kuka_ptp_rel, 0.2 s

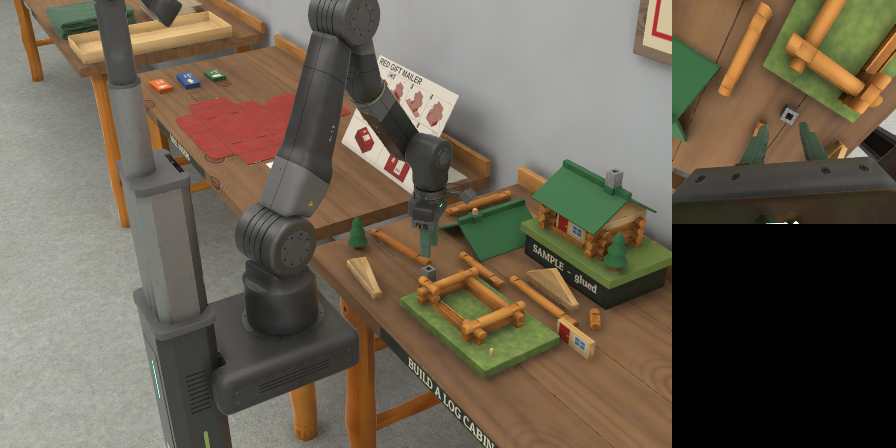R joints -16 35 109 -1 36 68, 439 37 86, 0 -1 -100, -78 -62 1, 42. Torso joints 488. Base. Camera -432 -1228 1036, 39 77 -50, 88 -47 -4

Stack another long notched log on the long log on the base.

PTP_REL {A1 -7.67, A2 2.04, A3 -2.10, A4 0.01, A5 0.19, A6 19.73}
